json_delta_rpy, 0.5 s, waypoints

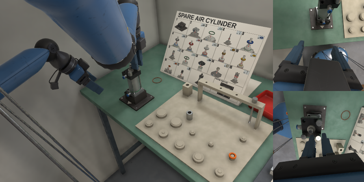R 512 118 982, 0 0 -100, 99 10 0, 21. L 354 205 954, 46 -20 -86, -39 -92 0, 80. Base. Camera -8 -416 1431, 53 58 -61, 64 -75 -15

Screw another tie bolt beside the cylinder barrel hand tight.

{"right": {"position": {"x": -0.4, "y": 0.9, "z": 3.7}, "rotation": {"roll": 0.0, "pitch": 0.0, "yaw": 62.9}}, "left": {"position": {"x": -0.1, "y": -0.1, "z": 0.0}}, "base": {"forward": 0.0, "left": -0.2, "turn_left": 0.0}}
